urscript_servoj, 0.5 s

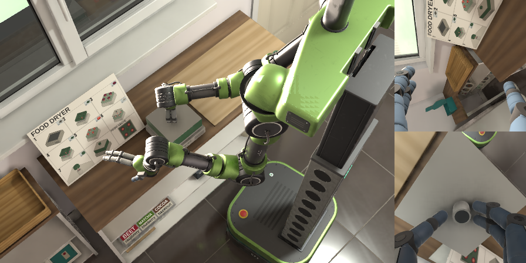R joints -45 34 56 -38 -97 -82, 533 138 151, -2 2 -100, -56 83 3, 36, tips 0 -27 146, 12 26 146, -12 26 147. L joints 39 -2 129 0 -109 -21, 467 489 320, 78 32 -54, -54 -9 -83, 126, tips 0 75 145, 12 -74 147, -12 -74 147. Torso joints 701. Camera -195 824 1763, 32 -37 -87, -80 -59 -5
servoj([-0.7798, 0.5952, 0.9794, -0.6618, -1.6891, -1.4271]) # right
rq_move(181) # right
set_thumb([0.000, -0.027, 0.146]) # right
set_index([0.012, 0.026, 0.146]) # right
set_middle([-0.012, 0.026, 0.147]) # right
servoj([0.6756, -0.0402, 2.2511, 0.0063, -1.8949, -0.3592]) # left
rq_move(0) # left
set_thumb([0.000, 0.075, 0.145]) # left
set_index([0.012, -0.074, 0.147]) # left
set_middle([-0.012, -0.074, 0.147]) # left
set_torso([0.701])

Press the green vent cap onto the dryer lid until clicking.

servoj([-0.6826, 0.3535, 1.4788, -0.6947, -1.8313, -1.6677]) # right
rq_move(162) # right
set_thumb([0.000, -0.032, 0.146]) # right
set_index([0.012, 0.031, 0.146]) # right
set_middle([-0.012, 0.031, 0.147]) # right
